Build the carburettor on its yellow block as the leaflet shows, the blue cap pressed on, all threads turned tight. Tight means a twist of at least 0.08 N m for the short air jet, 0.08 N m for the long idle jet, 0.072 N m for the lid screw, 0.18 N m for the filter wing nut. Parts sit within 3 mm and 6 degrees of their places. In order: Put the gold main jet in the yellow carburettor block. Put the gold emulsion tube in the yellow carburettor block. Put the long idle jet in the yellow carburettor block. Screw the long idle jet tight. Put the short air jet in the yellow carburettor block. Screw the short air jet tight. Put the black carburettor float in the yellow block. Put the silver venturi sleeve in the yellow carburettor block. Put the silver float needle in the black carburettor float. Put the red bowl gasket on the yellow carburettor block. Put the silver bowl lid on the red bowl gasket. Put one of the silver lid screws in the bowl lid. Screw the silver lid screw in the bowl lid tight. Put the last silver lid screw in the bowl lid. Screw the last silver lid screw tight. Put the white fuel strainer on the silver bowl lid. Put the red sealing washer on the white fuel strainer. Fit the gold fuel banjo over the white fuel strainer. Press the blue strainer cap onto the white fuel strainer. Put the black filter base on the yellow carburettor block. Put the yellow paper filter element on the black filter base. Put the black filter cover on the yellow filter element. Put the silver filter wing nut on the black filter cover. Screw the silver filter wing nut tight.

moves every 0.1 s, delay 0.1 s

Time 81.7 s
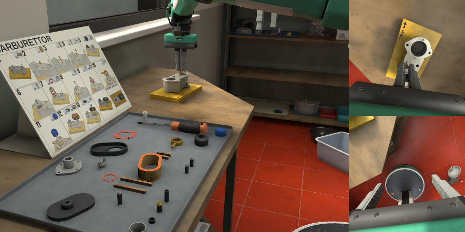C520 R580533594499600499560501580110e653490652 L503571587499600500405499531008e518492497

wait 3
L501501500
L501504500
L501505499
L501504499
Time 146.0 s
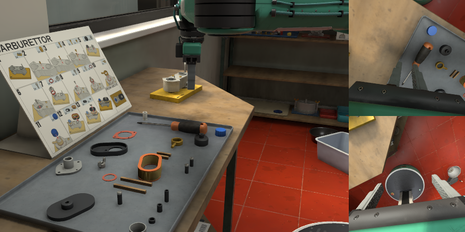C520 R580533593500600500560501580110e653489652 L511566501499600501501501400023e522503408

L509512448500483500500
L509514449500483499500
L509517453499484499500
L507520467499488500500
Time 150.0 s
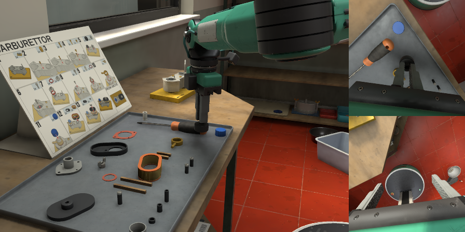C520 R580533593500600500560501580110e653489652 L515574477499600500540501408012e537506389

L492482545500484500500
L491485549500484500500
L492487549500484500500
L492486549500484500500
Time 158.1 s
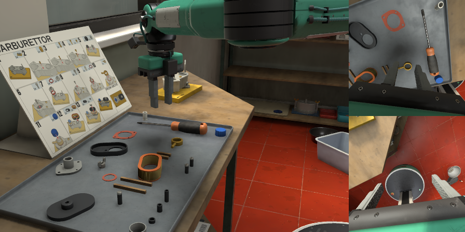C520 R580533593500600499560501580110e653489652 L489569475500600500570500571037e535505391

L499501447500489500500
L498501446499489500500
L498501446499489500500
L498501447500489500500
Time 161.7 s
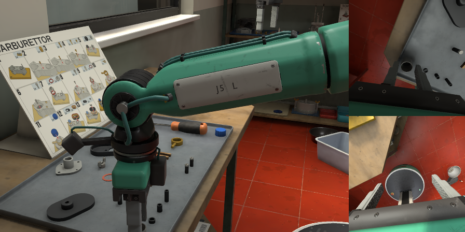C520 R580533593500600499560501580110e653490652 L483587377499600500507500600037e573509365

hold
hold
hold
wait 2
L501493500
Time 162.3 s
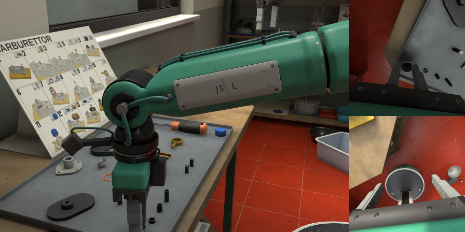C520 R580533593500600499560501580110e653490652 L483587377500600500507500600027e573509365

L501487500
L501480500
L502473503
L503471514500503500500
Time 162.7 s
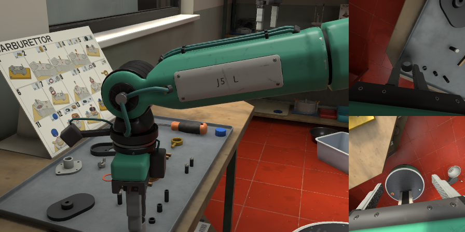C520 R580533593500600500560501580110e653490652 L483581377499600500507500600026e575508364

L504473527500506500500
L505480540500507500500e496502502
L505487549500508500500e493504503
L505491552501509500500
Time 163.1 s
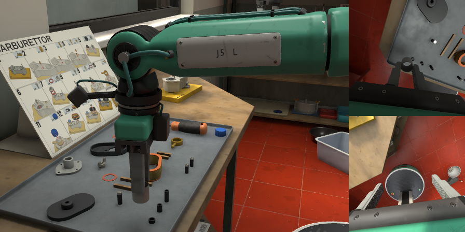C520 R580533594500600500560501580110e653489652 L484571391499600500516500599026e574509364

L506492552501509500500
L507492552500508500500
L507492553500508500500
L506492553501509500500
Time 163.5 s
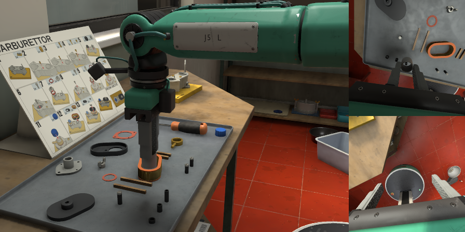C520 R580533593500600500560501580110e653489652 L487568414499600500529501596026e567508367

L506492552501509500500
L506492552500508500500
L506492552500508500500
L507492552500508500500
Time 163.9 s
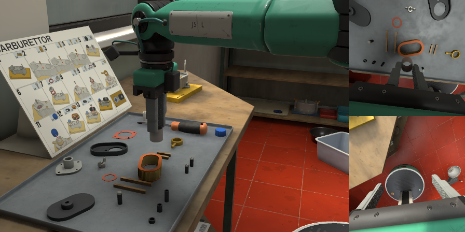C520 R580533593500600500560501580110e653489652 L488566434499600500540500592026e559507372

L507492553501508500500
L506492553501509500500
L506492552500509500500
L506492552500508500500e467495531
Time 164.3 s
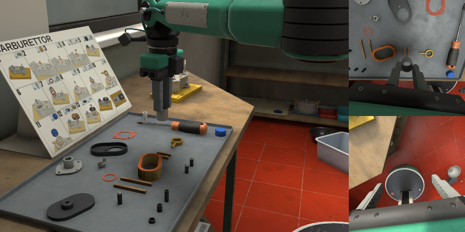C520 R580533593500600500560501580110e653489652 L491563458499600500551500586026e545506381

Re500499500 L506492552500508500500e468493533
L506492552501508500500
L506491552501508500500
L507492552500509500500
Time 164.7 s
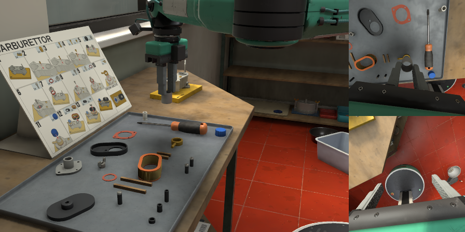C520 R580533594500600500560501580110e653489652 L493559484499600501563500578026e528503399

L507492552500509500500
L507492552500508500500e475493546
L506492552501508500500e478493546
L506492552501509501500e481494546
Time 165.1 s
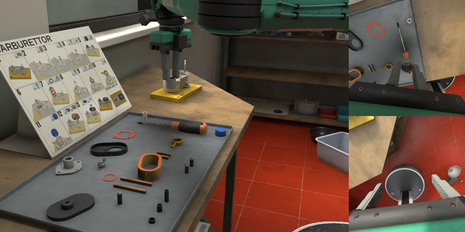C520 R580533593500600500560501580110e653489652 L496556504500600500571500570026e520501414

L506492552500509501500e483494549
L506492552500508500500e486493550
L507492552501508500500e489495550
L507492552501508501500
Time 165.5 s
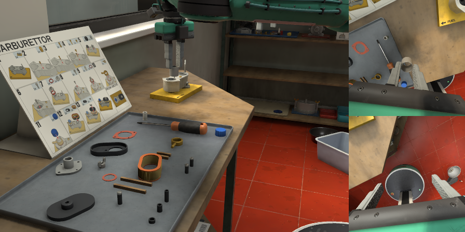C520 R580533594500600499560501580110e653489652 L498553530500600500581500559026e511498440

L506493552500508501500
L506495552500509500500
L506496553501509500500
L506497553501508500500e503499554
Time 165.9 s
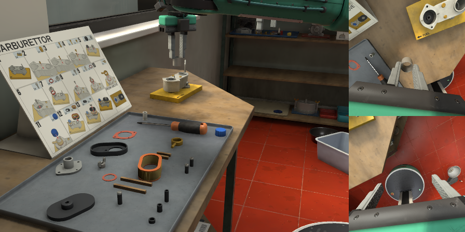C520 R580533594500600499560501580110e653489652 L500551553500600500588500548026e510497463

L506497552501508501500e506498553
L507498552501508501500e510498553
L506500551501508501500
L505501551500509501500
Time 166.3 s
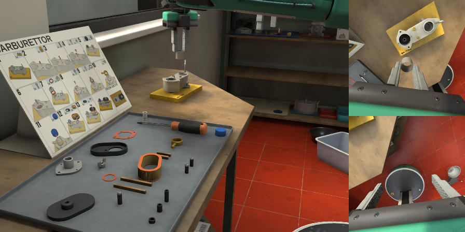C520 R580533594500600499560501580110e653489652 L503550577500600501593500536026e514496486

L505504550500509500500
L505518539501507500500
L503530526501505501500
L501532512e508515516
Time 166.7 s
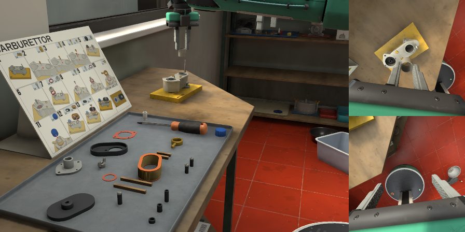C520 R580533594499600499560501580110e653489652 L505556597500600500597500525026e521502505

L500527502
L500516498
L500508497
L500503498
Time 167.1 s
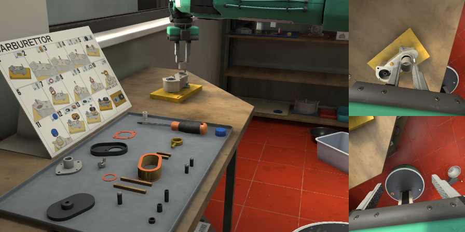C520 R580533594499600499560501580110e653489652 L505566599500600501597500524026e522505506

hold
L501500499
L501500499
hold
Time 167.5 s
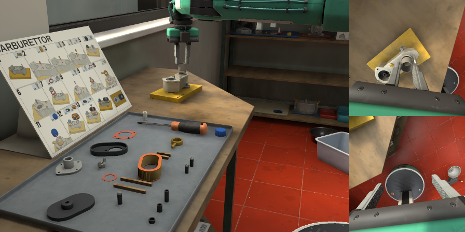C520 R580533594499600499560501580110e653489652 L505567599500600501597500524026e521505506

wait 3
L500499498
L500500497
hold
hold
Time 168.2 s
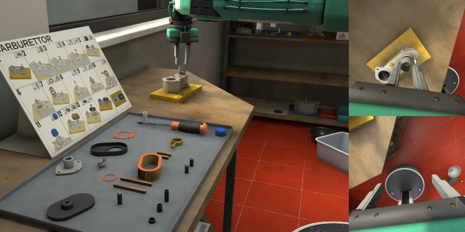C520 R580533594499600499560501580110e653489652 L505567598500600501597500524026e521506505

hold
L501500498
L501502498
L501503498501500500500
L501504498
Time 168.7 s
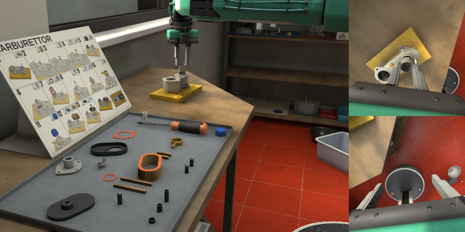C520 R580533594499600499560501580110e653489652 L505569598500600501597500524026e521506505

L500504499
L500504499
L501504499
L501504499
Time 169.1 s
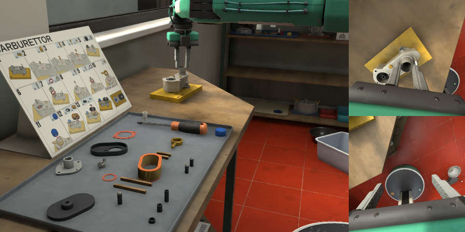C520 R580533594499600499560501580110e653489652 L505571598500600502597500524026e521508505

L500504499
L500504498
L501504498
L501504499
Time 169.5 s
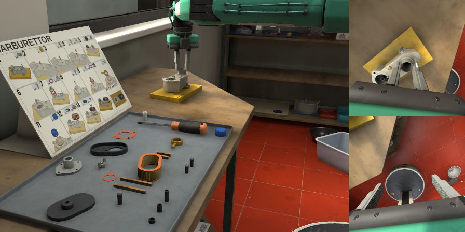C520 R580533594499600499560501580110e653489652 L505573598500600502597500524026e521509505

L501505499
L500504499
L500503499500500500510
L501501499500500500507
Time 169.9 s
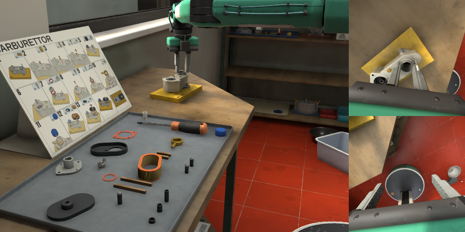C520 R580533594499600499560501580110e653489652 L505575598500600501597500524030e521510505

hold
hold
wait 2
L500485499
L500472499
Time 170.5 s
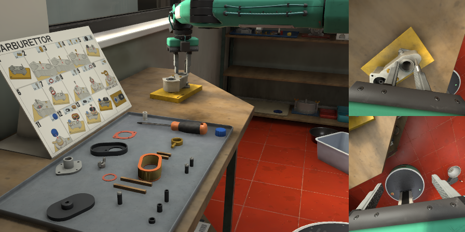C520 R580533594499600499560501580110e653489652 L505575598500600501597500524033e521509505

L501468498e500484502
L501469496500499500500e500482500
L498472485500495500500
L495477471500491500484
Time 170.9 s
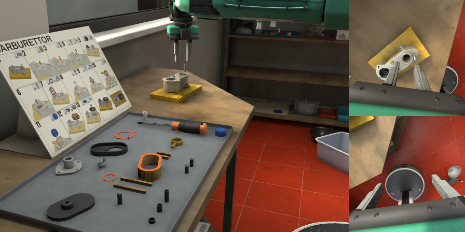C520 R580533594499600499560501580110e653488652 L505563598500600502597500525033e521503504

L493485458500488500500
L492493449500487500500
L492498447500487499500
L491499447499487499500e489498452
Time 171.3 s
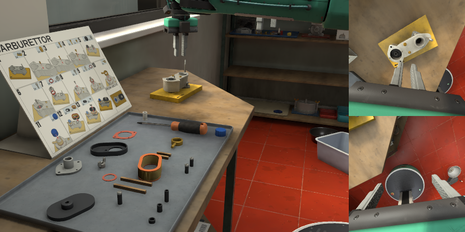C520 R580533594499600499560501580110e653489652 L502556578499600502590500543017e512500481

L492501447499486500500e492497451
L492501447500486500500e494501452
L492502446500487499500e497502451
L492502447499487499500
